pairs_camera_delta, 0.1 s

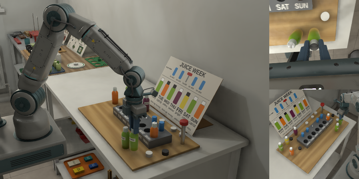R -2 159 1190, 0 92 38, 50 33 -80, 21. Base. Camera 1576, 1 -92 -38

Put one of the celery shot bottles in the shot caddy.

position x=+14 y=-49 z=+11 grip=-21 | base forward=+0 left=+0 turn_left=+0.0
